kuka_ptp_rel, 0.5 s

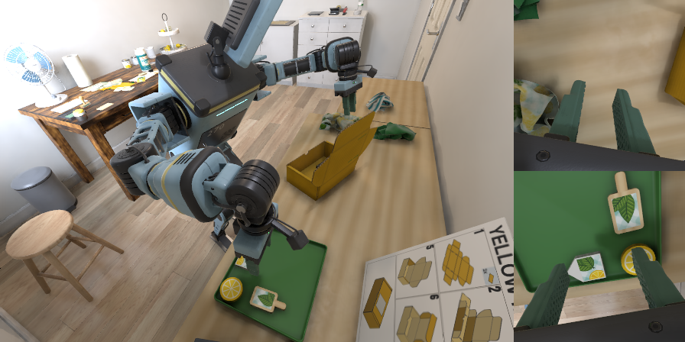R joints 137 40 -90 58 93 -102 -1, 646 -378 126, -1 0 -100, 32 -95 0, 62. L joints 132 58 -75 109 90 -97 42, 535 300 150, 26 -4 -96, -15 -99 0, 28. Torso joints 280. Base. Camera 836 -555 594, -53 54 -66, 75 66 -7

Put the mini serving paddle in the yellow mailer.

R: PTP_REL {A1 -4.58, A2 -1.58, A3 0.47, A4 -8.84, A5 -2.48, A6 4.02, A7 -11.36}
L: PTP_REL {A1 0.00, A2 0.05, A3 0.02, A4 0.05, A5 0.01, A6 0.00, A7 0.00}
